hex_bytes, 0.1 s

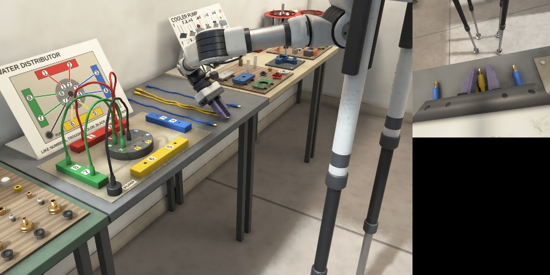R 61 621 1334, 60 71 -37, -53 0 -85, 22. Base. Camera 641, -1 47 88, 100 2 0

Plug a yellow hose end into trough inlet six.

7F683B8017C8800843CC1800800800
